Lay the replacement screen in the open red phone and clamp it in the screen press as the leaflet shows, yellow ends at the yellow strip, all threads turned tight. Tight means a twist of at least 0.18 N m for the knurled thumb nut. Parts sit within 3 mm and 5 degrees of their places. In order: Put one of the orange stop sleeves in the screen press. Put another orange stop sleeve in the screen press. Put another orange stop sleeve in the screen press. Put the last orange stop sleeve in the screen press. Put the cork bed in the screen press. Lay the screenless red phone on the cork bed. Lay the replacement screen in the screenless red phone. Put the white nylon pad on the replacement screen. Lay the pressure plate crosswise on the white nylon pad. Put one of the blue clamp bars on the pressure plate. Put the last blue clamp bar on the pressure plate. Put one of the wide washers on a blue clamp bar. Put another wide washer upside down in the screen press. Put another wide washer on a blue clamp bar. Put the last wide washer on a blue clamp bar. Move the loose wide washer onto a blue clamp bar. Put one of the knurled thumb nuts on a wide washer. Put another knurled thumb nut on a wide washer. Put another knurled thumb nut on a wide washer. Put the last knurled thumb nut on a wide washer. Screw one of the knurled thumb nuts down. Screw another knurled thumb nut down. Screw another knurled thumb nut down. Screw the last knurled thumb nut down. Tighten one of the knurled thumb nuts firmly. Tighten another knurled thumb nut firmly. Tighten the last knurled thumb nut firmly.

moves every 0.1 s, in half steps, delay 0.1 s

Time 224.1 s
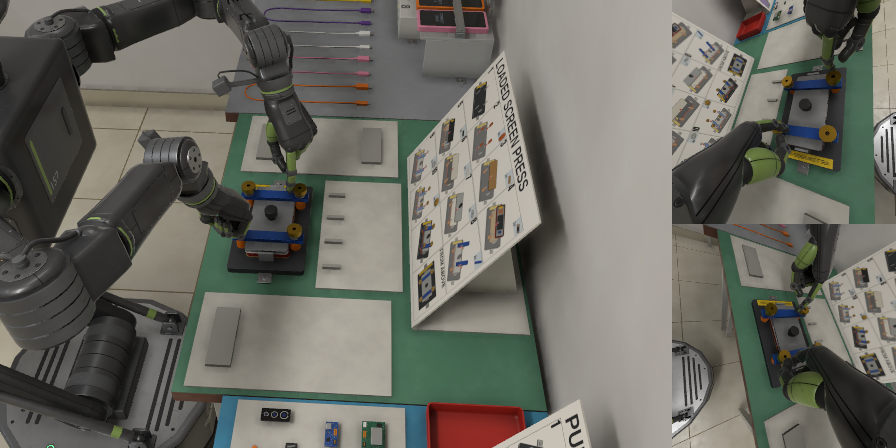C547 R457713446481597483575526561000t532578594i516595625m505540564r490537559l478537554e426649367 L482715498482596522439472574000t532422594i537396622m505460564r490462559l478463554e444671575

R513504502i519511497 L527500488i492495499
R502504492i518518495 L515500474i495493498
R491504487i515519495 L500498470i497491497e515492476
R481502481i512512495 L487496471i499491497e509488484
R472500486i510506496 L476494477i499493498
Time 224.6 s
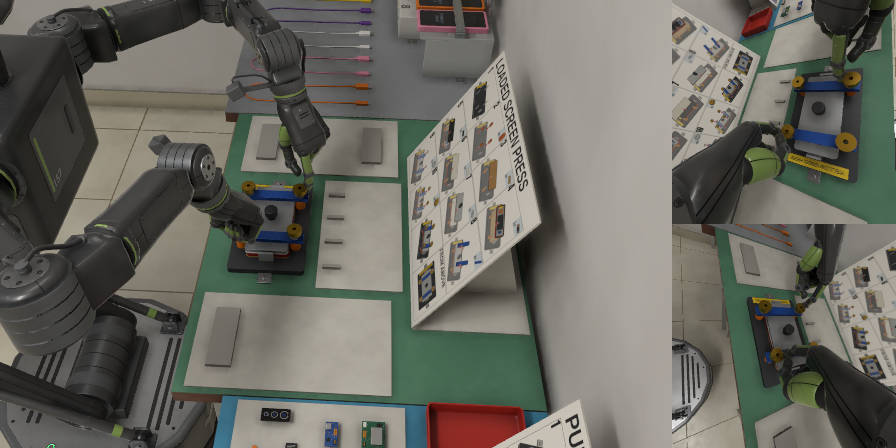C547 R460714443480597483573526563000t532578594i534612620m505540564r490537559l478537554e424651364 L486715495482596521436472572000t532422594i522393622m505460564r490462559l478463554e447669570

R465498494i509502498 L467496486i504494498
R463498506i508499499 L465496498i506498500
R462498518i507494502 L467498511i507501501
R466498530i508492503 L476498522i505503501
R475496538i511488505 L486498533i503503502
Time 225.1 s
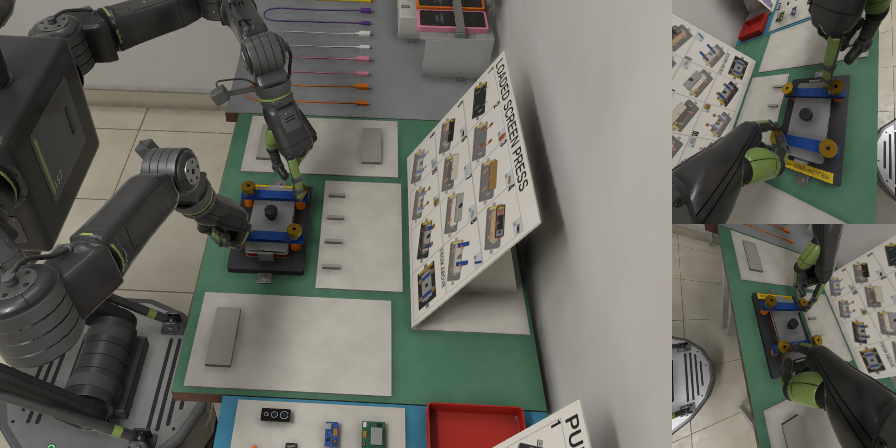C547 R456714442480597483575526561000t532578594i526626613m505540564r490537559l478537554e422651363 L481715493482596521437473572000t532422594i528380617m505460564r490462559l478463554e446669572

R485498540i513485507 L500498534i501506503
R494500535 L513498532i497509505
R512502518i506482508 L523498522i494511506
R528500505i496493503e509500509 L534498509i490510505
R529500491i494498501 L538502498i489506503
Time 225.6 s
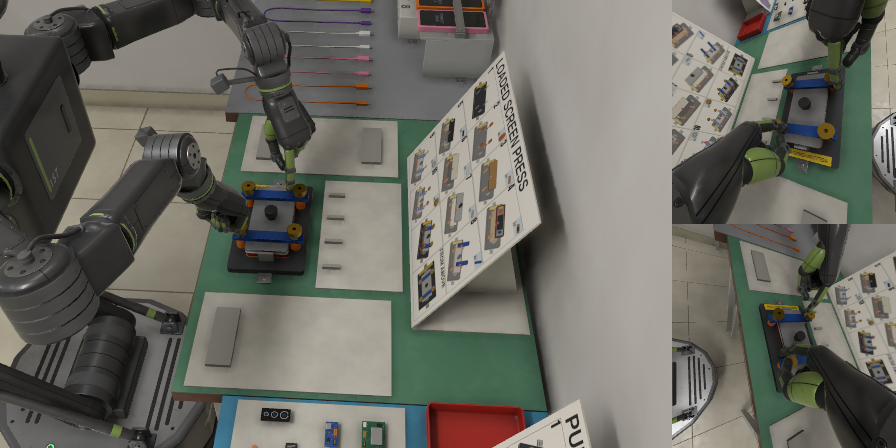C547 R455714449480596482572527564000t532578594i539609621m505540564r490537559l478537554e427650368 L481714499482596521439473574000t532422594i537392622m505460564r490462559l478463554e444670576

R525500482i493501500 L530502484i491503501
R513500473i494502500 L514498472i495501500
R497498470500500500500i494499501 L499496469i498500500
R483498473i495498501 L485496472i500496499
R475498479i495496502 L476496477i502494498
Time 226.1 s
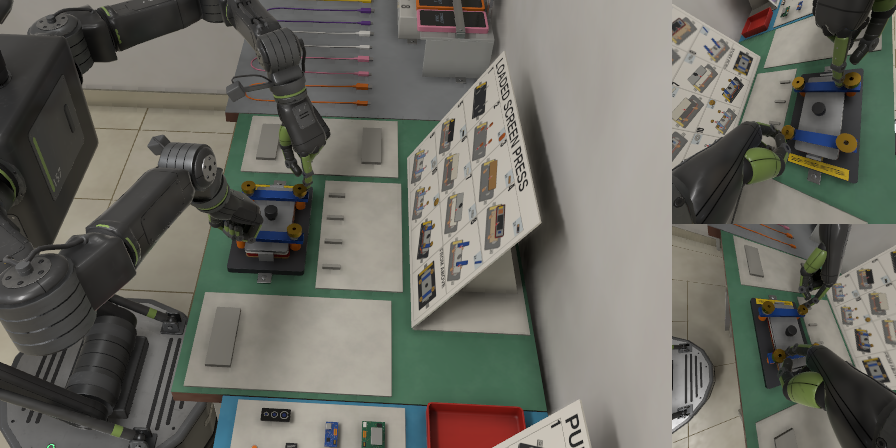C547 R460714444480596483571527565000t532578594i530614619m505540564r490537559l478537554e425651366 L487715495482596521436472572000t532422594i522401625m505460564r490462559l478463554e447670571

R469498489 L469496485i504494498
R466498500i499494503 L462496493i507494498
R468498513i500493503 L463496504i510497499
R474498523i503494502 L471498518i510504502
R487496532i505498501 L485498531i506505502
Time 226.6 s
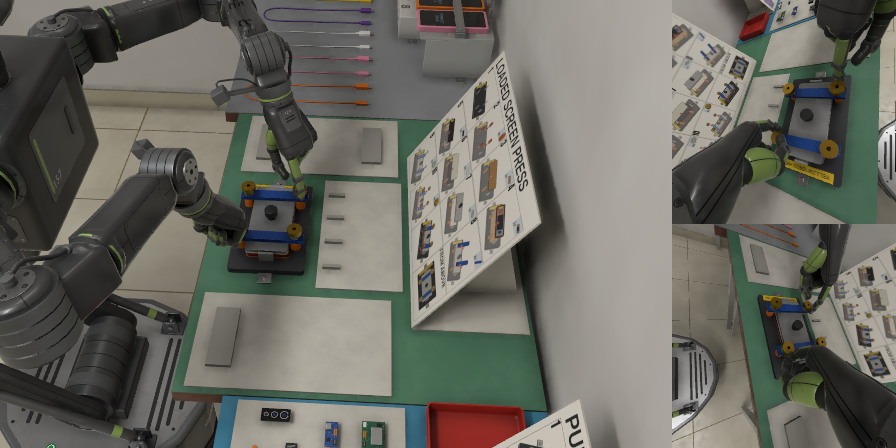C547 R454714442480596483572527564000t532578594i522607623m505540564r490537559l478537554e422651363 L481715493482596521436473572000t532422594i528381617m505460564r490462559l478463554e447669571

R502496533i504499500 L500500534i503506502
R507498521i504504499 L508500523i500506503
Ri505507497 L506500511i499506503
Ri504508497 Li497506503
Ri503508497 Li496506503
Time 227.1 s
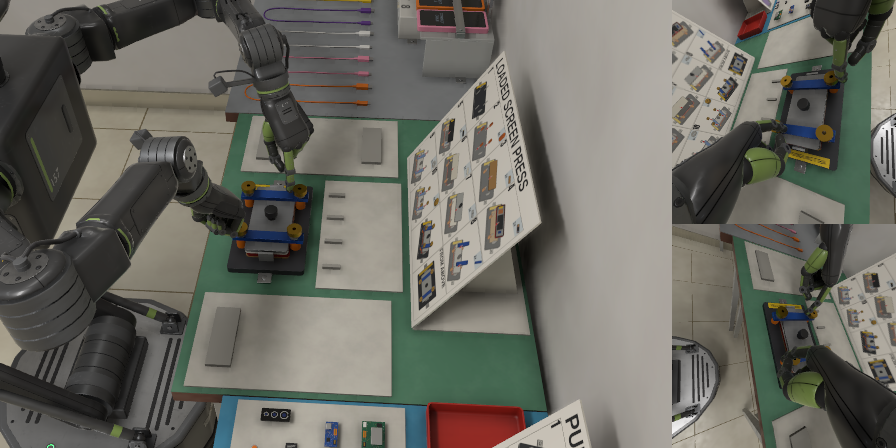C547 R453714447480596482571527565000t532578594i529603623m505540564r490537559l478537554e426650367 L480715498482596521437472573000t532422594i535390621m505460564r490462559l478463554e444670575

Ri501506498 Li496504502
Ri500507498 Li495500500
Ri499506498 Li497497499
R505498504e503494505 L504496503
R515498508i498502499e508494511 L513496507i500497499
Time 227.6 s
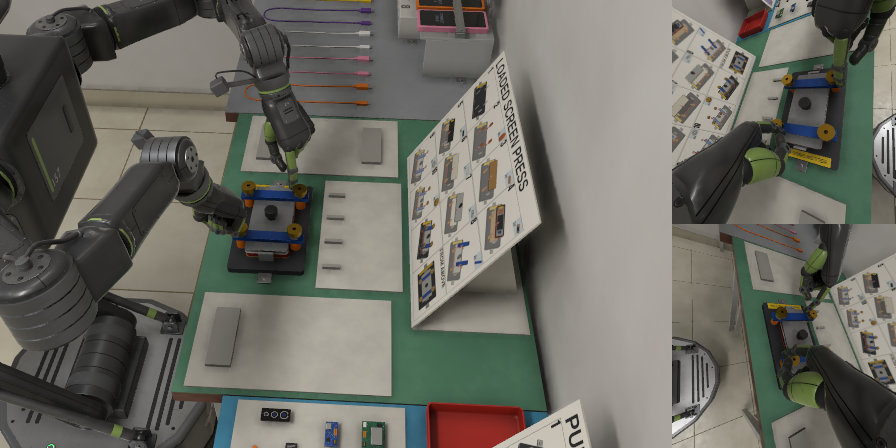C547 R453714448480596482571527565000t532578594i532612621m505540564r490537559l478537554e426650367 L480715499482596521437472572000t532422594i529392622m505460564r490462559l478463554e444670576

R523498506i497501500e510500510 L523496506
R526500497i497500500e505502504 L526498497
R522500486i498498501 L524498485e511490483
R513498477i499497501 L515498474e514492479
R501498472i500497501 L504498469i501493498
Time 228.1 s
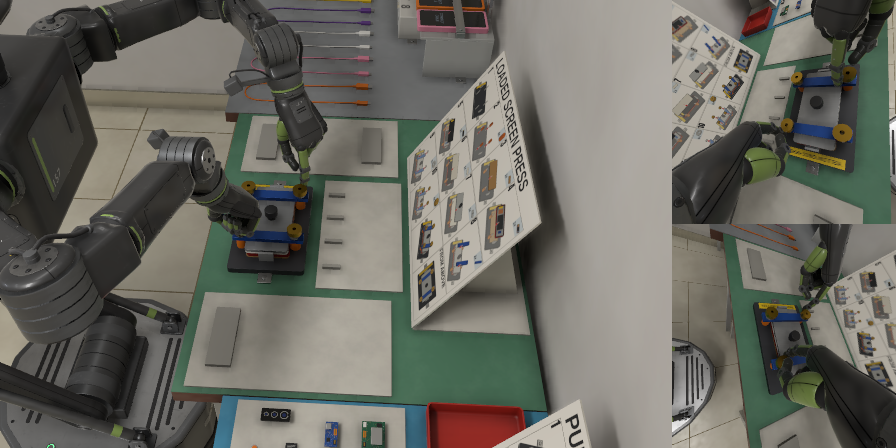C547 R460714447480596482571527565000t532578594i529613620m505540564r490537559l478537554e427650368 L486715499482596521437472572000t532422594i527395623m505460564r490462559l478463554e445670573

R492500472 L490498469i502493497
R481498476i500496502 L479498473i503494497
R472496486i501496502 L469498480i503496498
R469498496i502494502 L468498495i504499500
R469498510 L471498509i503500500
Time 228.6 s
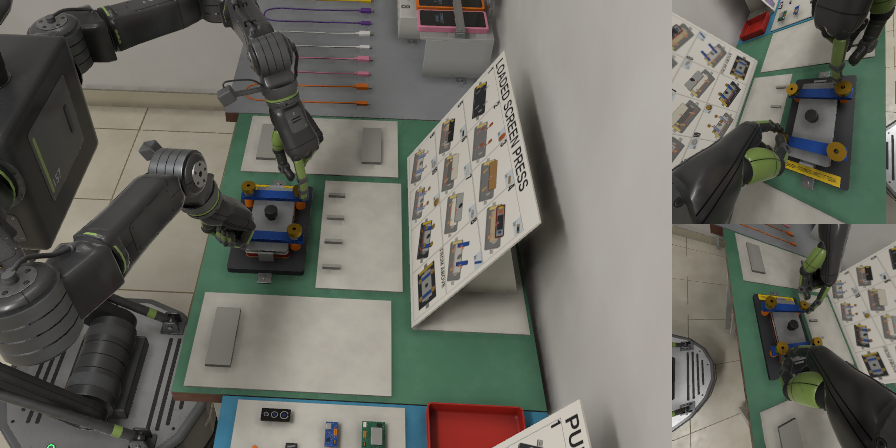C547 R457714441480596483572527564000t532578594i526612621m505540564r490537559l478537554e422651363 L483715492482596521437472572000t532422594i528385619m505460564r490462559l478463554e448669570

R476498522 L478498519
R487496530i504500500 L487500527i501504501
R498498530i502502499 L499500528i499503501
R511498528i502503499 L510498527i498503501
R520498521i500504499 L520498521i498502501
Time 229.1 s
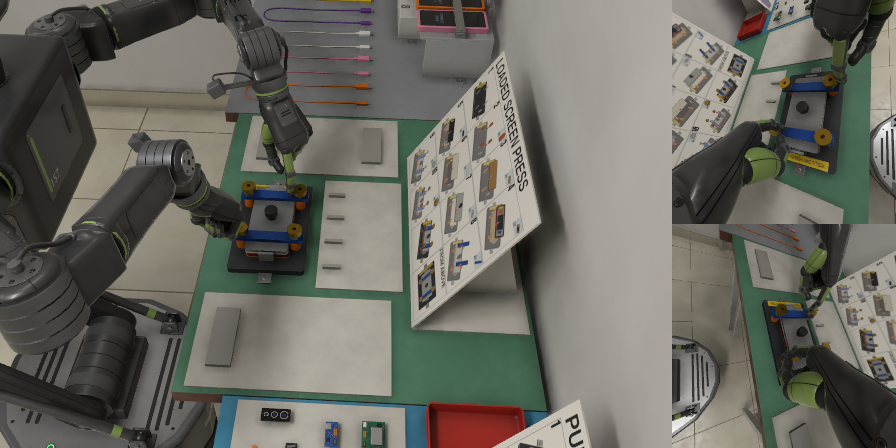C547 R453714447480596482571527565000t532578594i531604623m505540564r490537559l478537554e426650367 L479715498482596521438472573000t532422594i535387619m505460564r490462559l478463554e444670575

R528498510i500505498 L530498513i496502501
R529498498i499506498 L533498503i494501501
R526500486i499506498 L529498487i495498500
R518500474i498504499 L520498473i496495499
R506498469i497501500 L507498467i496492498
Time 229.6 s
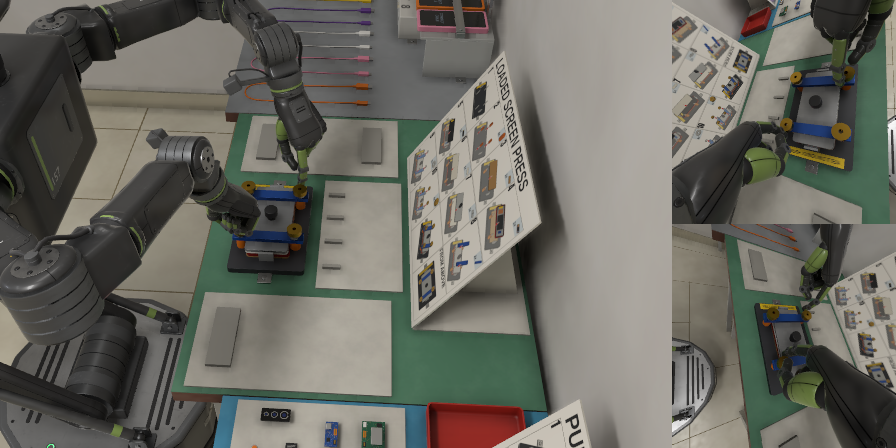C547 R460714448480596482571527565000t532578594i532612620m505540564r490537559l478537554e427651368 L486715499482596521437472573000t532422594i529398624m505460564r490462559l478463554e445670574

R493496470i496499501 L491496466i498492498
R481498476i496498501 L480496472i500493498e507492487
R473498487i498495502e482496487 L472496481i503494498e504492495
R470496498 L467498493i505498499e497498504
R469496510i501496502 L468498508i505500500e491498514
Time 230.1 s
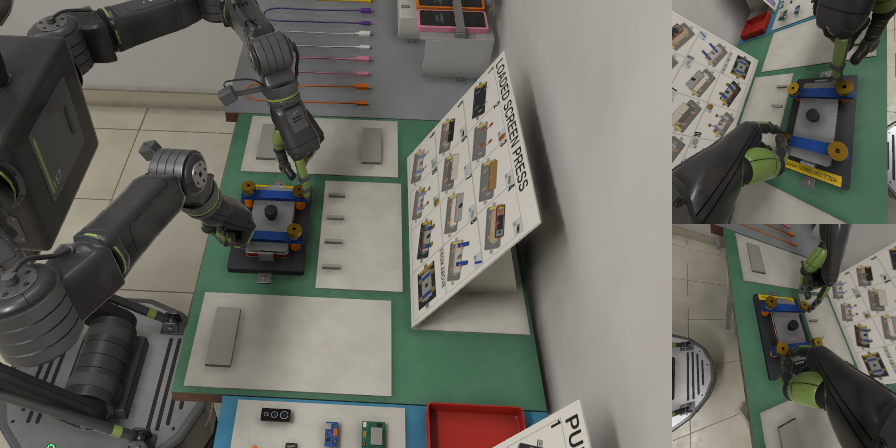C547 R457714441480596483572527565000t532578594i525613620m505540564r490537559l478537554e422652363 L484715492482596521436472572000t532422594i524384619m505460564r490462559l478463554e448669570

R475498520i504496501 L474498519i505503501
R484498529 L485500526i503503502
R498498535i505501499 L498498530i501504502
R512500530i504503499 L511500528i498505502
R521500523i504507498 L523500522i497507503
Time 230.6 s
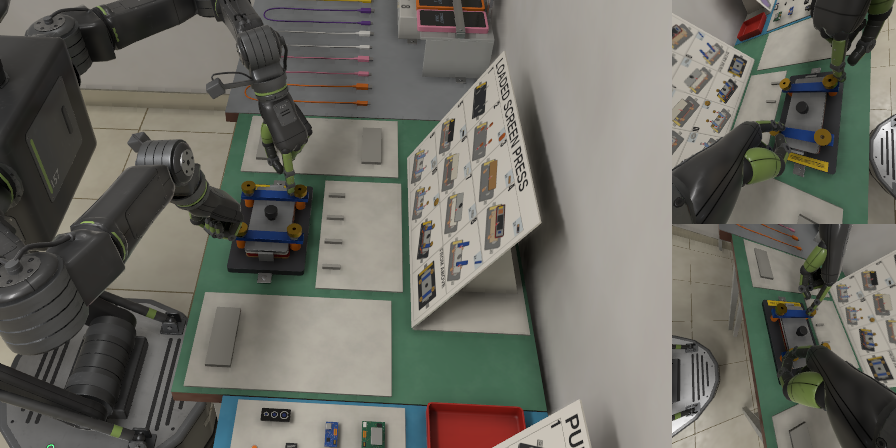C547 R453714446480596482571527565000t532578594i528602623m505540564r490537559l478537554e424650365 L479714497482596521437473573000t532422594i534384619m505460564r490462559l478463554e444669575

R529498512 L530500513i493507503
R532498501i500508497 L534500504i489506503
R531500490i500507497 L534502495i487503501
R524500478i498505498 L528502480i491498500
R509500470i497502500 L511498469i496494498
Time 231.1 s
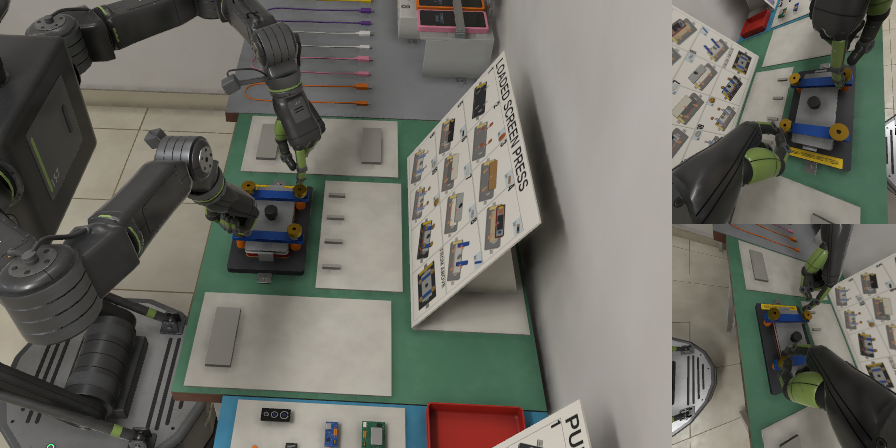C547 R459714448480596482570527566000t532578594i533612620m505540564r490537559l478537554e427651368 L486715499482596521438472573000t532422594i527398624m505460564r490462559l478463554e445670574

R493498470i497502500 L492496468
R481496476i496500500 L479496473i499494498
R472496486i496498501 L470498482i503496499
R469498496i498495502 L466498491i507496499
R468498508i500495502e499490503 L463496499i511498500
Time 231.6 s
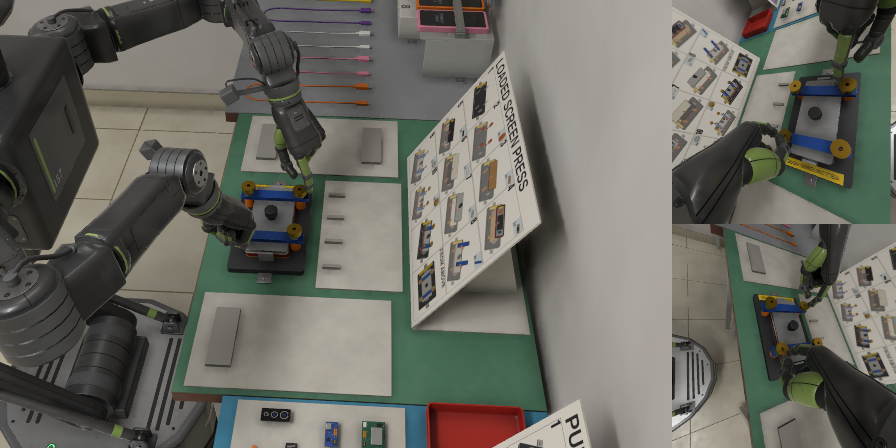C547 R457714442480596482572527564000t532578594i525617618m505540564r490537559l478537554e422652363 L485715494482596521435472571000t532422594i517389620m505460564r490462559l478463554e447669570

R474498519i502492503 L464496505i513502501
R479498529i506493503 L469498514i515504502
R487498534i509494503 L475498516i516511506
R495498537i513495503 Li516517508
R502500533i516497502 Li516519510
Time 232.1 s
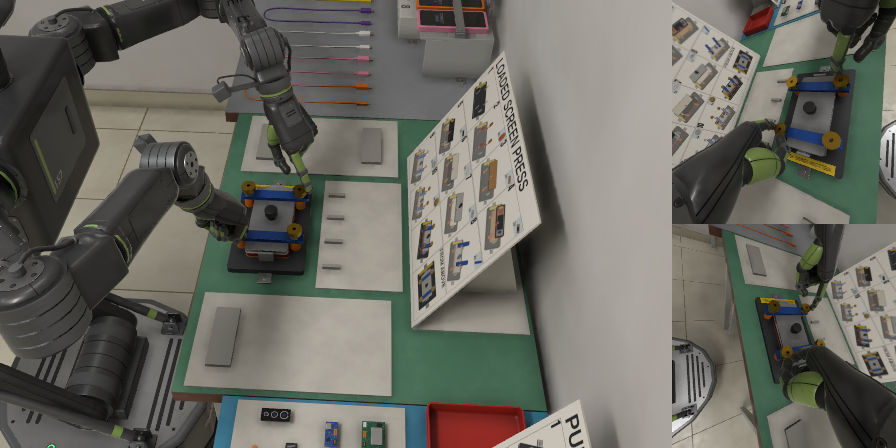C547 R455714445480596483574526562000t532578594i514606622m505540564r490537559l478537554e424650365 L482715497483596521433473570000t532422594i520372612m505460564r490462559l478463554e445669574

R510500527i518501501 Li513523510
R515502519i519504499 Li507520508
R516502509i519505499 Li502517506
R509502500i518509497 Li496501501
R500502487i514505498 Li495495499
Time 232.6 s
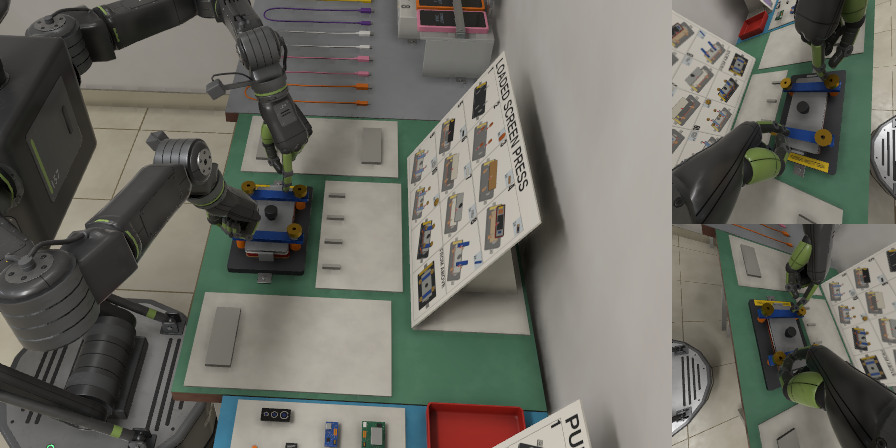C547 R460714446480596483573526563000t532578594i525602624m505540564r490537559l478537554e426650367 L479715497482596521436473572000t532422594i536398623m505460564r490462559l478463554e444670575

R488502482i514505497 Li495493498
R476500481i511505497 Li497495498
R469500489i510501498
R464500501i509497500 Li498496499
R462498514i508493503e499492503
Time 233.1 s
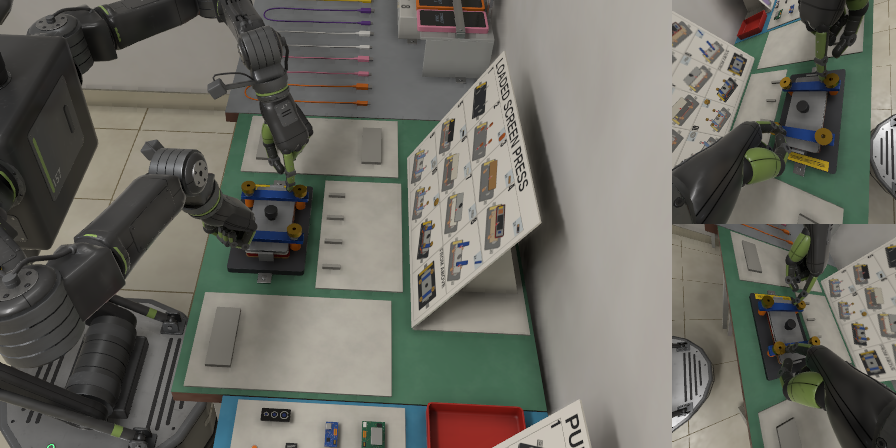C547 R458714441480597483573526563000t532578594i533621616m505540564r490537559l478537554e422652363 L479715497482596521437472572000t532422594i530394622m505460564r490462559l478463554e444670575

R463498524i508490504e506488511 Li498495498
R471498536
R482500542i513489504 Li499494498
R487500539i517487504 Li499493498
Ri521489503 Li499492497
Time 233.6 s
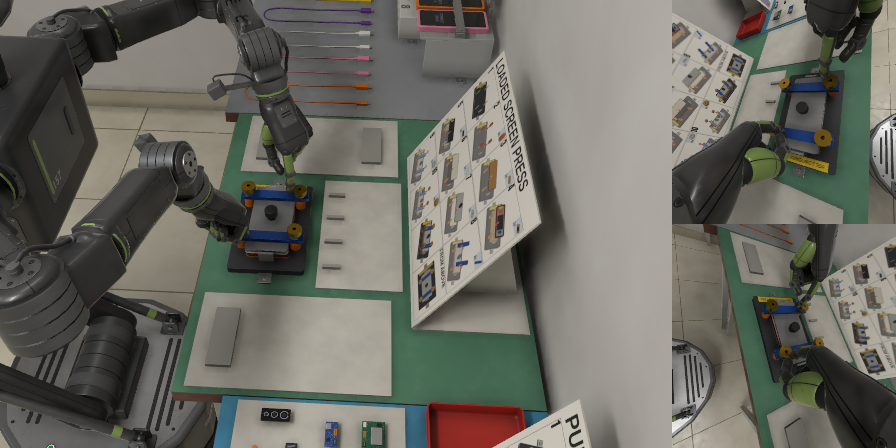C547 R455714444480597483575526560000t532578594i517614620m505540564r490537559l478537554e424649365 L479715496482596522437472573000t532422594i528394623m505460564r490462559l478463554e445670575

Ri524490502 Li499492497
Ri526492502 Li499492497
Ri528492502 Li499491496
Ri529492502 Li499491496
R486502521i530492501 L498498508i499491496
R496502527 L491498516
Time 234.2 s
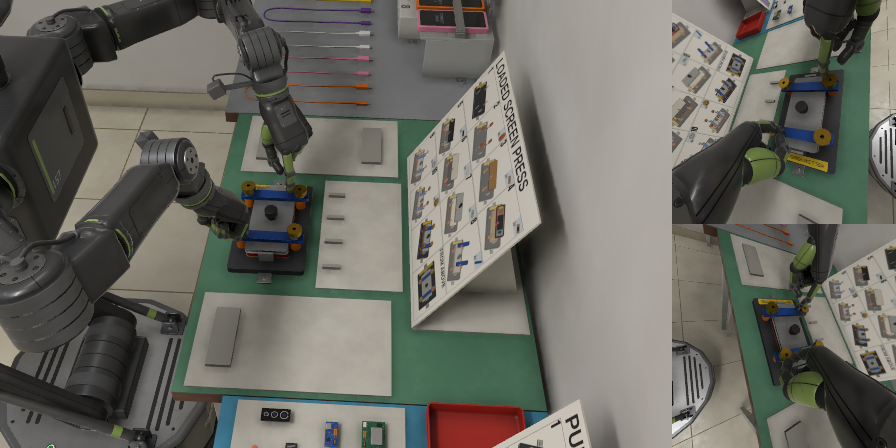C547 R455714445481597483575526560000t532578594i514609621m505540564r490537559l478537554e425649366 L479715497482596522438472573000t532422594i529392622m505460564r490462559l478463554e444670575

R504502525i530494500 L490490519i499492497
R509504516 L494476514
R509502504i528498499 L497470506
R503502494i522495500 L496472502i500504502
R498500479i509494501 L497478499i501507503
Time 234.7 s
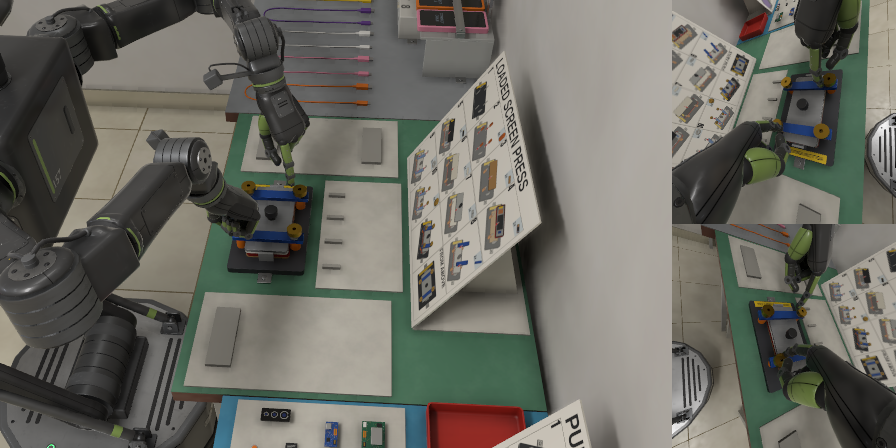C547 R460714447480596483573526563000t532578594i539611620m505540564r490537559l478537554e427650368 L478711500482596521437472572000t532422594i528383618m505460564r490462559l478463554e443669577

R491500471i501496502 L498488496
R483500473i497494503
R475500479i492492505
R471500488i488486508 Li500501500
R474500498i486491507
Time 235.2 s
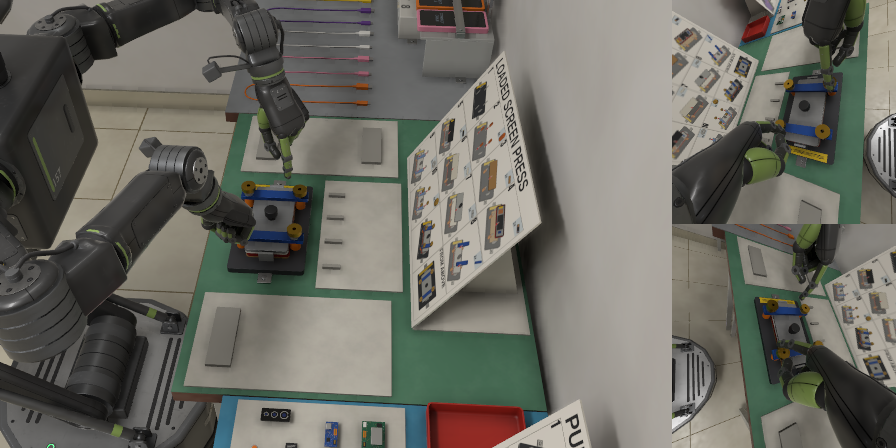C547 R457714443480596483571526565000t532578594i552617614m505540564r490537559l478537554e423652363 L478709500482596521437473572000t532422594i529389621m505460564r490462559l478463554e443667577

R482500509i487490506
R490498524i491500502e515484519
R498496530i493503500
R508498528i494505498
R516500517i496502499
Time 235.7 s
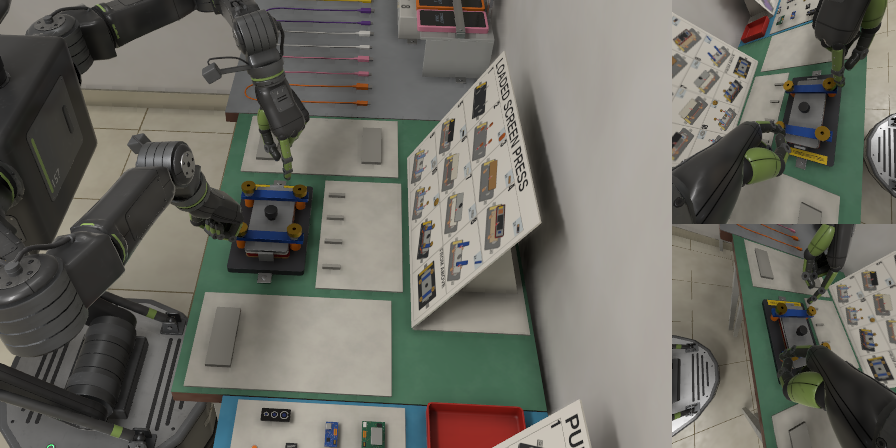C547 R453714446480596482571527565000t532578594i532606623m505540564r490537559l478537554e424650365 L478709499482596521437472572000t532422594i529390621m505460564r490462559l478463554e443667576

R524498507i498503499
R528498497i497504499
R525498484i497505499
R516498475
R505498470i495499500
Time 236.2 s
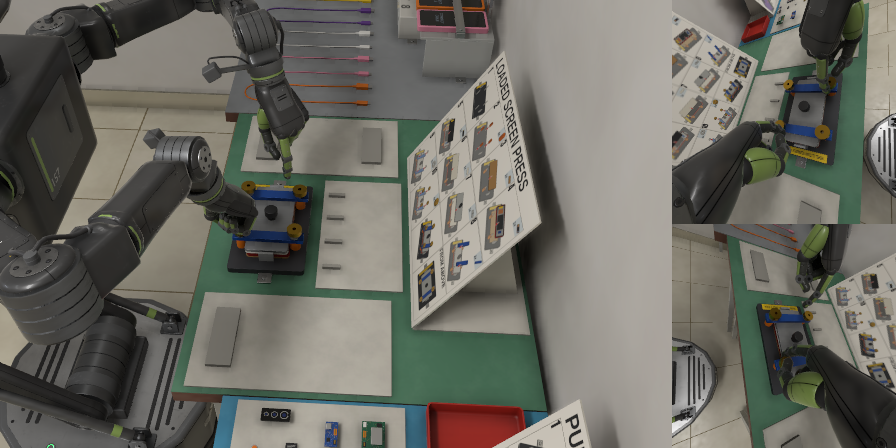C547 R459714448480596482571527566000t532578594i531613620m505540564r490537559l478537554e427650368 L478709500482596521437472572000t532422594i529390621m505460564r490462559l478463554e443667576

R493498470i496496501
R481500476i498495502
R473498487
R471498497i500496502
R471498509i501495502
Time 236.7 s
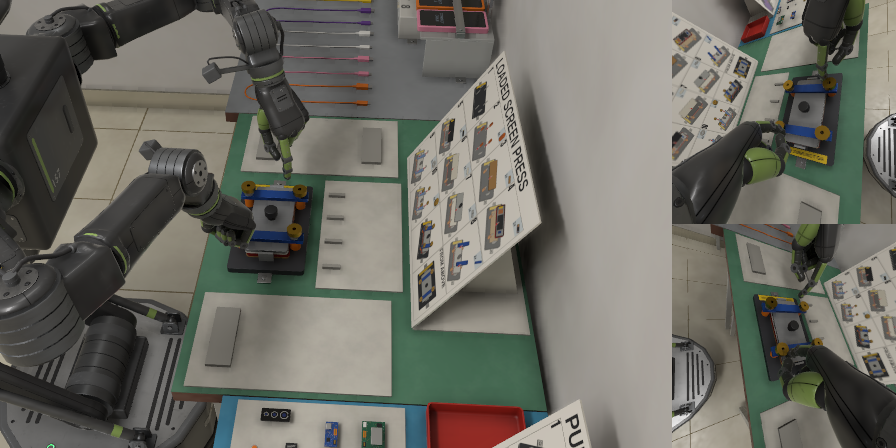C547 R457714441480596483572527565000t532578594i525613620m505540564r490537559l478537554e422652363 L478709499482596521437472572000t532422594i529390621m505460564r490462559l478463554e443667577

R475498520i503496501
R486498528i505498500
R496498531i505502499e519486524
R509498529i505505499
R521498523i506506498
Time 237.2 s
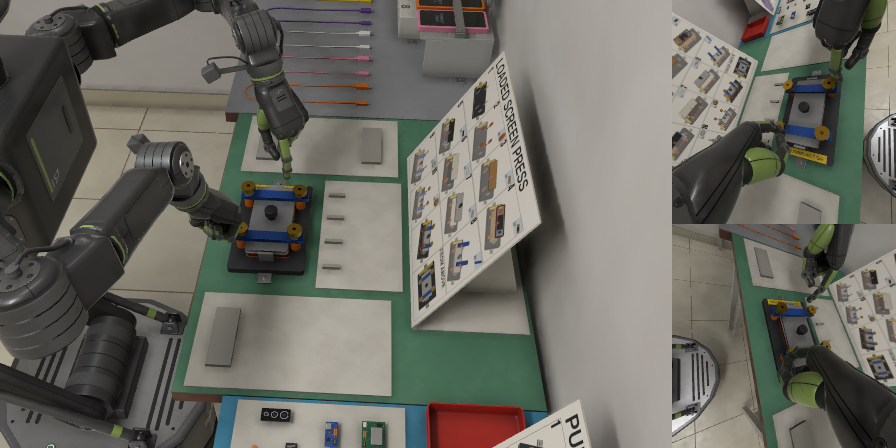C547 R452714447480596482571527565000t532578594i527602623m505540564r490537559l478537554e425649367 L477709499482596521437472572000t532422594i529390621m505460564r490462559l478463554e443667576

R528498510
R529498498i501506498
R525498487i501506498
R517498477i496505499
R505498472i495501500
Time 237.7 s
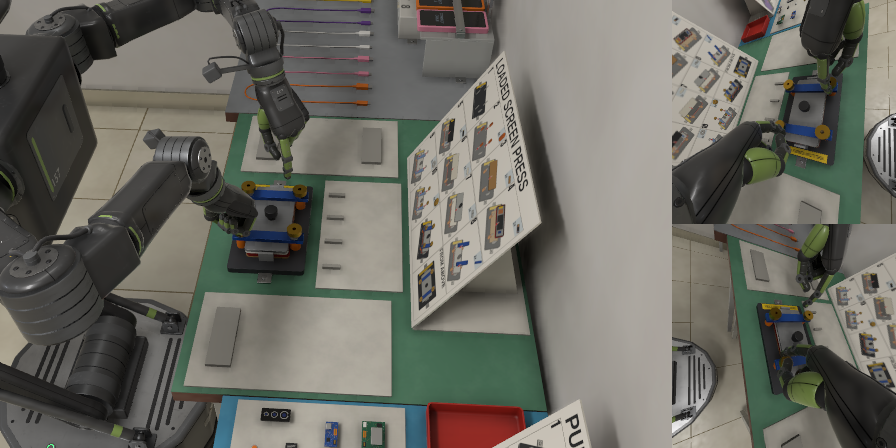C547 R458714448480596482570527566000t532578594i535611620m505540564r490537559l478537554e427650368 L478709500482596521437472572000t532422594i529390621m505460564r490462559l478463554e443667576

R495498469i494499501
R483498473i496496502
R473498483i497495502
R469498496i500493503
R468498508i501492503
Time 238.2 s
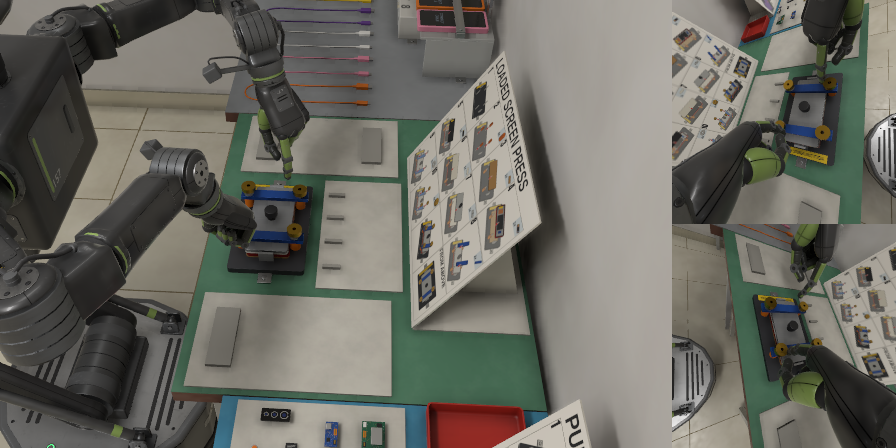C547 R457714441480596483572527564000t532578594i525617618m505540564r490537559l478537554e422652362 L478709499482596521437472572000t532422594i529390621m505460564r490462559l478463554e443667577

R474498514i505492503
R482500512i508492503
Ri510493503
hold
Ri502500500
